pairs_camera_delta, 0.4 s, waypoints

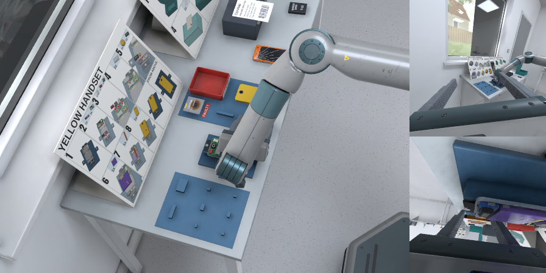R 146 -39 1584, 30 -45 84, -95 -22 22, 78. L 101 447 1025, -51 -70 51, 79 -62 -6, 128. Base. Camera 1407, -10 -47 -88

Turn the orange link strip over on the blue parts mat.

R: position x=+0 y=+1 z=+2 rotation rx=-0.1 ry=+0.0 rz=+0.0 grip=-9 | L: position x=+0 y=+0 z=+0 | base forward=+0 left=+0 turn_left=+0.0
